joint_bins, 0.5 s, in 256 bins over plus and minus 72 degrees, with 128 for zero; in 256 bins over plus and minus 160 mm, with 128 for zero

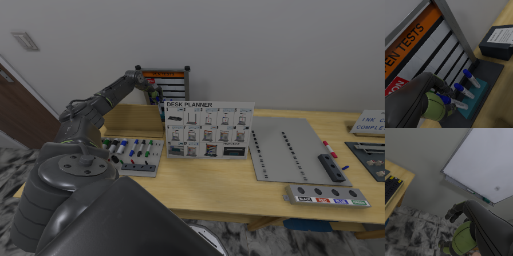R joints 94 69 -61 66 40 -104 56, 458 -657 415, -1 -1 -100, 23 -97 1, 46, tips 15 16 124, 24 77 126, 7 77 126, -10 40 66, -22 39 60. L joints 43 65 -35 59 76 -53 -10, 532 597 145, -1 0 -100, -99 -12 1, 7, tips 15 -34 124, 24 -55 125, 6 -57 125, -10 -43 56, -22 -42 51. Torso joints 467. Base. Head 34 48. Camera 88 45 655, 55 38 -74, 56 -83 0

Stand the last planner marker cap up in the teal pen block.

128 128 128 128 128 128 128 122 128 128 128 128 128 128 128 128 128 128 128 128 128 128 128 126 126 128 124 129 132 125 0 128 128 128 128 128 128 128 128 128 128 128 128 128 128 128 128 128 128 128 128 128
